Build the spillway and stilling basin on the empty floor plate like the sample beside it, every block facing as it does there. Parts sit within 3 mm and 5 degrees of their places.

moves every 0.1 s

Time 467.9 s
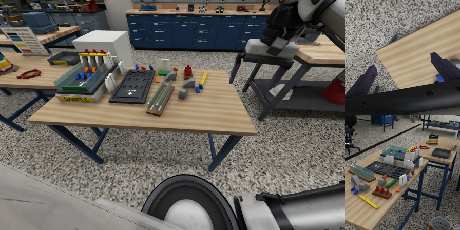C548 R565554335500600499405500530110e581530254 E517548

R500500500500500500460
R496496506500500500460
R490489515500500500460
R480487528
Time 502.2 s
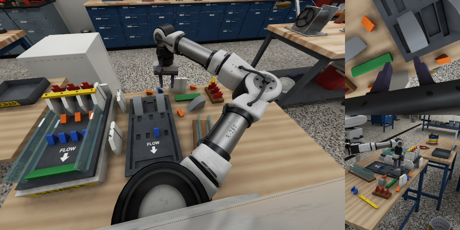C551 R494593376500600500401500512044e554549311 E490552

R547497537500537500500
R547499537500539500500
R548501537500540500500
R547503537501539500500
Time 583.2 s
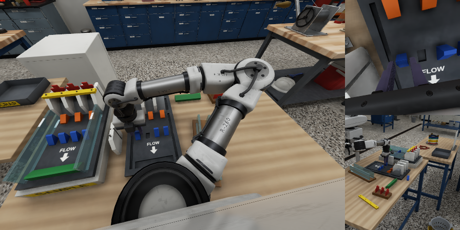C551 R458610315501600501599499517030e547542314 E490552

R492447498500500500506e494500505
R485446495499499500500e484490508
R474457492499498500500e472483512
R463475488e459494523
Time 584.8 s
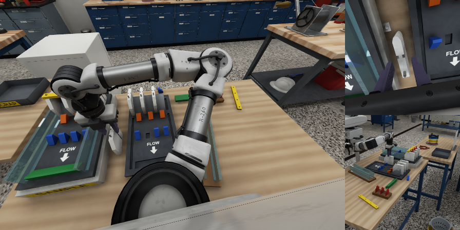C551 R437600309500600500598500519036e526541327 E490552

R500521500
R500514500
R500507500
hold
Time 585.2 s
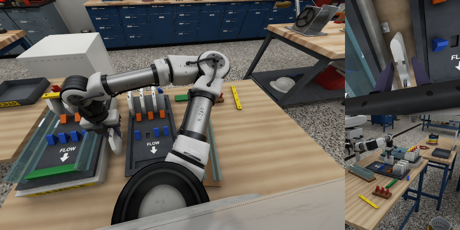C551 R437605309500600500598500519036e525544328 E490552

hold
R500500500500500500464
hold
hold
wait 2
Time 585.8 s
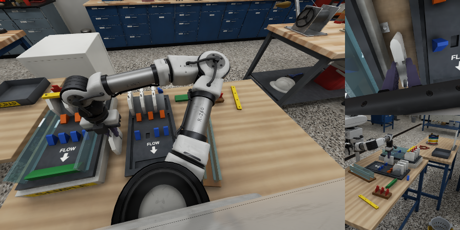C551 R437605309500600500598500519016e525544328 E490552

hold
R500499500
R500495500
R500489500
R500487500
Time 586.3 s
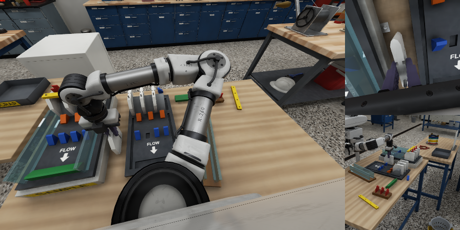C551 R437603309500600500598500519016e525543328 E490552

R500487500
R500492500
hold
R500499500
hold
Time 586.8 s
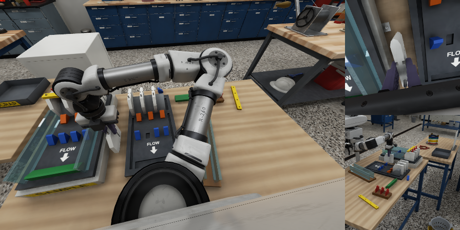C551 R437600309500600500598500519016e526541327 E490552

R500497500
R500486500
R501471501
R502455502e501486493
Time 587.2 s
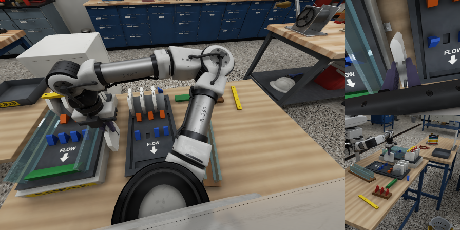C551 R437593309500600500598500519016e526539326 E490552

R505446505e502484491
R515447516e512488489
R526455529e521496488
R535470540e528506489
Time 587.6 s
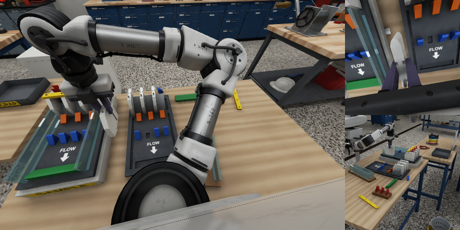C551 R443572316499600500598501519016e531534321 E490552

R540484545500501500500e530514490
R543494548e530517490
R543499549501501499500e530504482
R543501549501501499500e526500481
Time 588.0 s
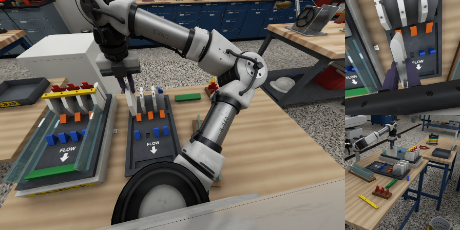C551 R461567336499600499598501518016e544539315 E490552

R543501549501501500500e521503485
R543504550e517499485
R543508549e513499488
R540518545501501500500e511510495
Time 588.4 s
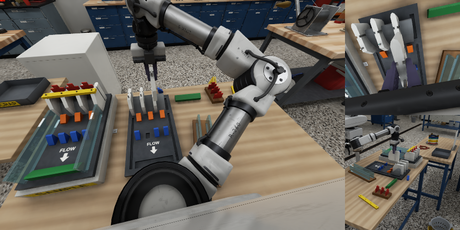C551 R480569357499600499598501517016e552539309 E490552

R534532539e511521500
R522544526e510516498
R510549513e508508496
R503545504
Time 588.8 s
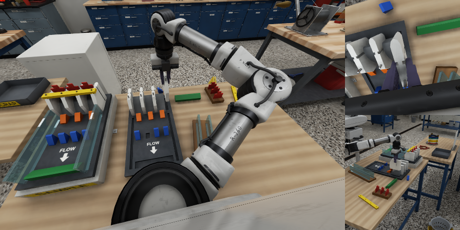C551 R490585368499600500599501516016e556546308 E490552

R501536501
R500524500
R499514500
R499506500
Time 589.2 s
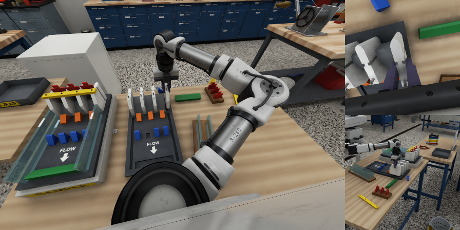C551 R491597368499600500599501517016e558551308 E490552

R500503500
hold
hold
hold
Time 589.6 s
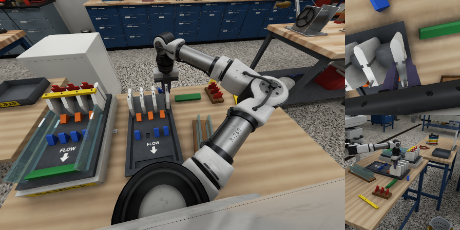C551 R491598368499600500599501517016e558551308 E490552

R497502499500500499500
R494504499
R495505499499500499500
R498505500
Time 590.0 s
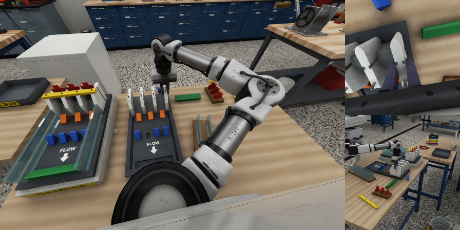C551 R489600368500600499599500516016e557551309 E490552

R500505500
R500505500
hold
R500501500
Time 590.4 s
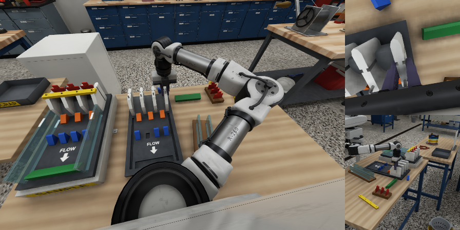C551 R489602368500600499599500516016e557552310 E490552

hold
hold
R500500500500500500510
hold
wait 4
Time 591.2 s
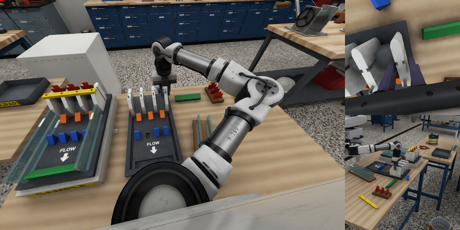C551 R489602368500600500599500516026e557552310 E490552

R500493500
R500479500
R509469501500496500500
R525466503500489500500
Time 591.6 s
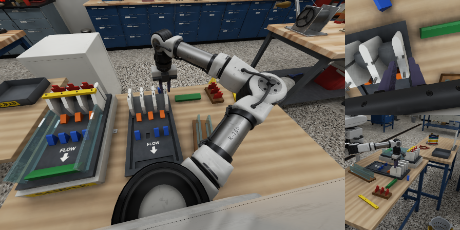C551 R490594368500600500598500519026e557549309 E490552

R543473506500480500500
R557485509500472500500e519500478
R563495510500465500500e520499475
R565499509501460499500e518502477
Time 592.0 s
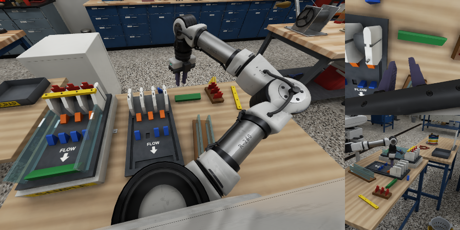C551 R513587371500600499584501555026e564548300 E490552

R565500509501458499500e515498477
R565500510500457500500e512500481
R565500510500458500500
R565503510500459499500e507505491
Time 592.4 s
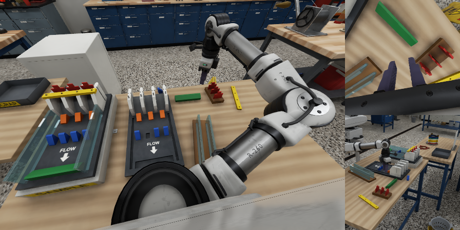C551 R541586375499600500536501593026e569549292 E490552

R562507509500463499500e504499492
R557511509501468499500
R544519507501476499500
R525528504500486499500
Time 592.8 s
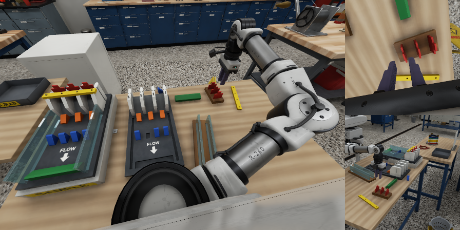C551 R565591378500600500490500599026e571551290 E490552

R510528502500493499500
R503521501
R500513500
hold
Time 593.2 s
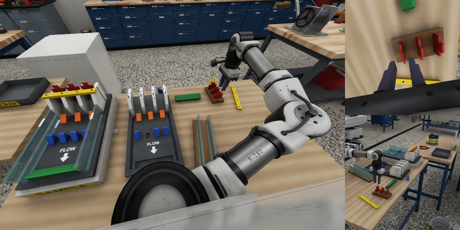C551 R568601379500600500483500599026e572556290 E490552

hold
hold
hold
R499509501
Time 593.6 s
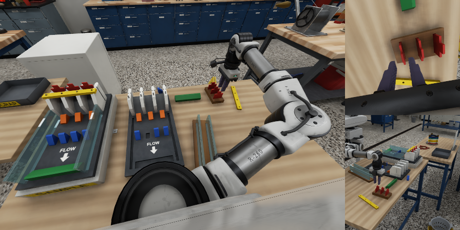C551 R567601379500600500484500599026e572556290 E490552

R499518500
R499523500
R500521500
R500517500
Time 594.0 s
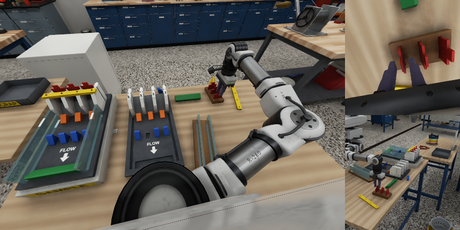C551 R567610379500600500484500599026e573560289 E490552

R500512500
hold
R500502500
R500500500500500501474
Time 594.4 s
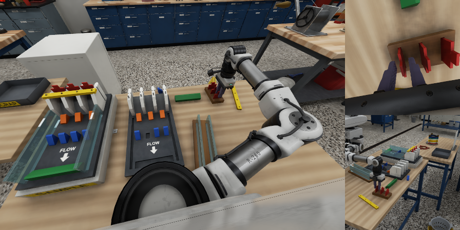C551 R567613379500600500484500599026e574562289 E490552

hold
hold
hold
hold
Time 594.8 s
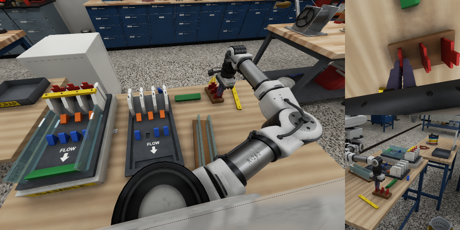C551 R567613379499600500484500599005e574562289 E490552

hold
R500499500
R500493500
R500485500
R500482500
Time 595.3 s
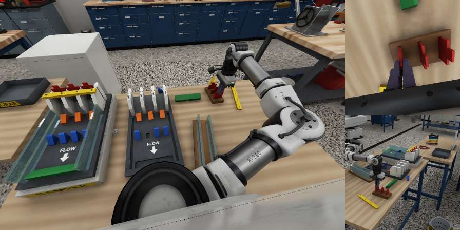C551 R567609379500600500484500599005e573560289 E490552

R500484500
R500490500
hold
hold
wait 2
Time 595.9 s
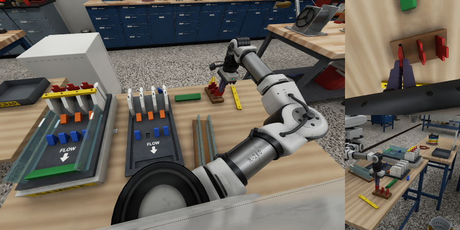C551 R567605379500600500484500599005e573558289 E490552

R499487500
R496473499
R488459498
R478452498
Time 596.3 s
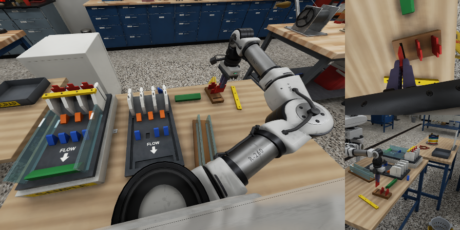C551 R565595378499600500484500599005e572553290 E490552

R465454497
R453463495
R445474493
R441484493
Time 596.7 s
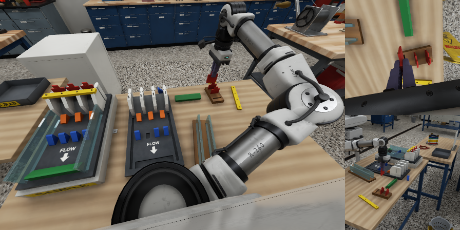C551 R546578377500600500484500599005e567544292 E490552

R439491493
R438496494
R438499493
R438501493
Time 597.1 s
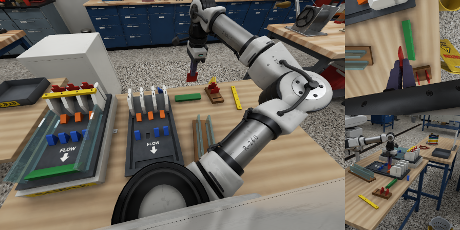C551 R519576374500600500484500599005e562540298 E490552

R437502493
R439503494
R443504494
R450506494
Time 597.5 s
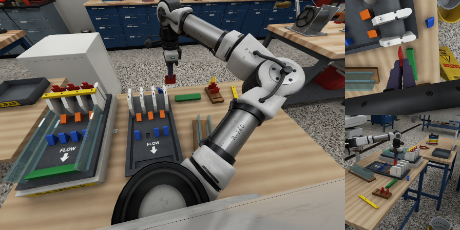C551 R493577372500600500484500599005e553538307 E490552

R462510496
R473513497
R486513498
R496510500
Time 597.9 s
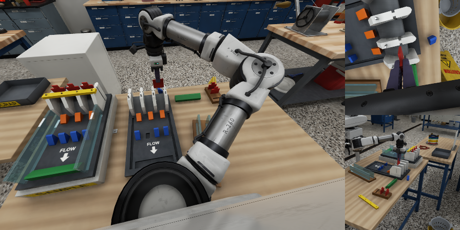C551 R481582370500600500484500599005e548539312 E490552

R500506500500499500500
R500503500
hold
hold
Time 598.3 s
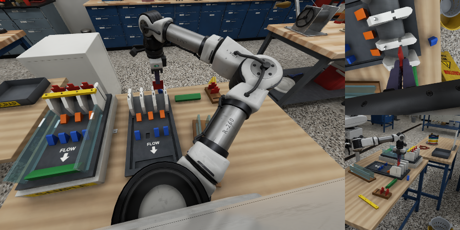C551 R481584370500600500483500599005e548540312 E490552

hold
R500501501
R500502501
R500502501
R500502500
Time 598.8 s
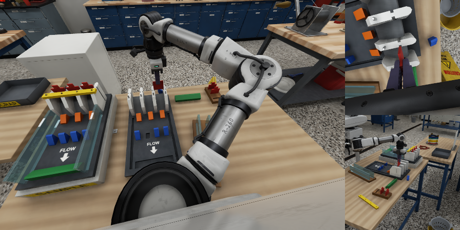C551 R481585371500600500483500599005e548540313 E490552

R500501500500501501500
hold
R500500500500500500500
R500500500
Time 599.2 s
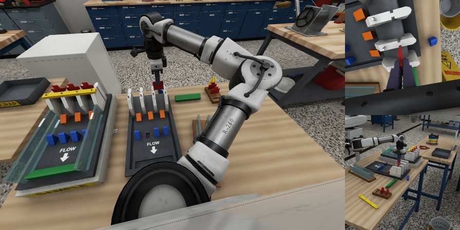C551 R481585371500600500484500599005e549540312 E490552

hold
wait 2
R500502500
R500504500
R500505500
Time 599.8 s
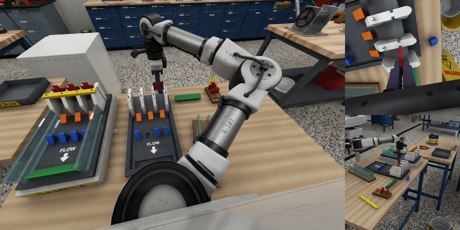C551 R481586371500600500483500599005e549540313 E490552

R500505500
hold
R500501500
hold
hold
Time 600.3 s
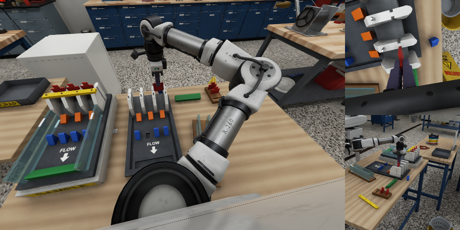C551 R481587371500600500484500599005e549541313 E490552

R500509500
R500517500
R500517500
R500513500
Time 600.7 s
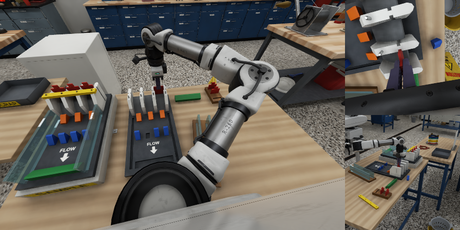C551 R481593370500600500483500599005e550543313 E490552

R500507500
hold
hold
R500500500500500500511
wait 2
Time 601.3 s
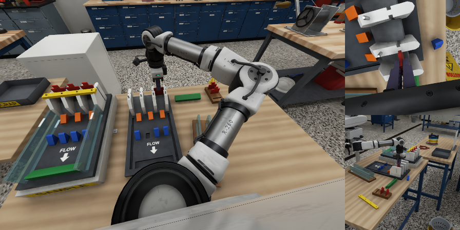C551 R481594371500600500483500599008e550544313 E490552

hold
hold
hold
R500493500
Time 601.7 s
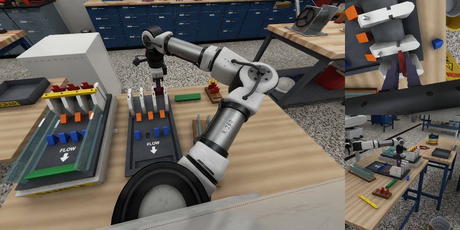C551 R481594371500600500483500599016e550544313 E490552

R500481500
R511474503
R529474507
R545480511500500500510
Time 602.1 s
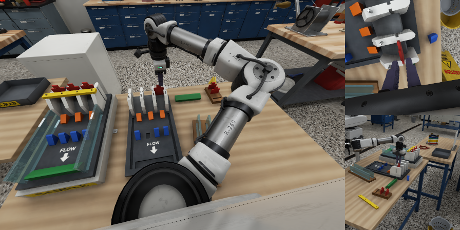C551 R486585372500600500484500599016e551541311 E490552

R554489513
R558495514
R560498514
R560499514
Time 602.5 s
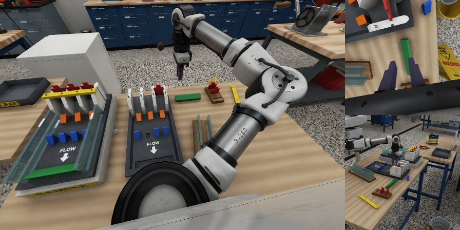C551 R511581377499600500483500599026e559542303 E490552

R560500514
R559501514
R559503514
R559506514
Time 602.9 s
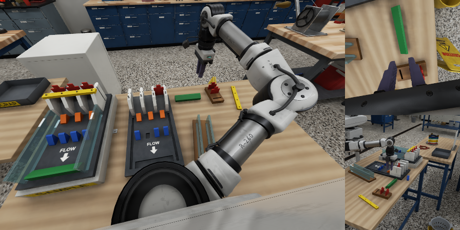C551 R537582383499600500483500599026e563545300 E490552

R558511514
R553517513
R545525511
R533529509
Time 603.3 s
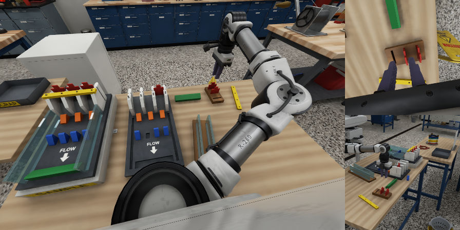C551 R560589388499600500483500599026e564550300 E490552

R519530506
R509526503
R503519501
R500511500500500499500
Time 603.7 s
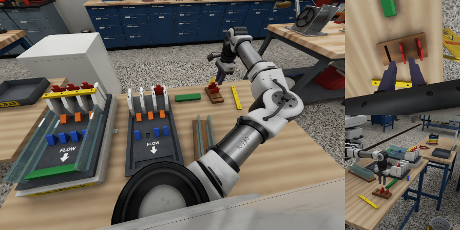C551 R565600390499600500483500599026e565555301 E490552

R500505500
R500501500
hold
hold
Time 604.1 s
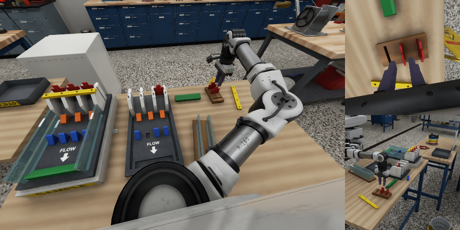C551 R565601390500600500483500599026e566556301 E490552

R500509500
R500518501
R500522501
R500521500
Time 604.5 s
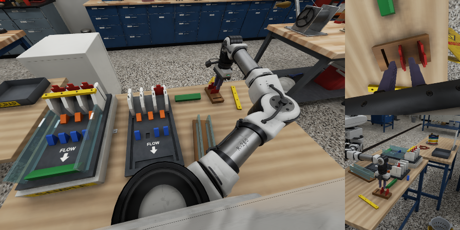C551 R565608390500600499483501599026e566559300 E490552

R500517500
R500512500501500500500
R500506500
hold
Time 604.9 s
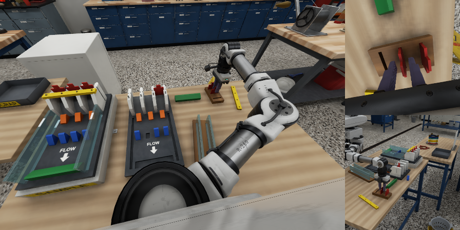C551 R565613390500600500483500599026e567562300 E490552

hold
R500500500500500500475
hold
hold
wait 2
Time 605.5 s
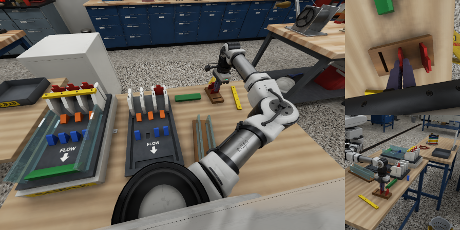C551 R565613390500600500483500599005e567562300 E490552

hold
R500496500
R500489500
R500483500
